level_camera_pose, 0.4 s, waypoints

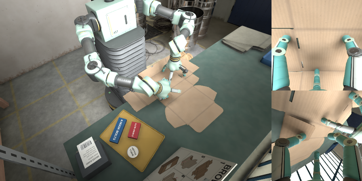R 138 659 502, 57 71 42, 57 -70 42, 69, tips 0 -42 147, 37 21 146, -37 21 146. L 173 709 653, -1 100 0, -40 0 -92, 142, tips 0 82 146, 72 -42 146, -73 -41 146. Base. Camera 1503, -8 78 61, 100 10 0
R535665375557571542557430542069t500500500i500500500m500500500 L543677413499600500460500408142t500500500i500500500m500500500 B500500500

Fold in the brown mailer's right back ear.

R537669377557571542557429542069t500499500 L543680414498600502460501408135t500499501i496504503m503501501
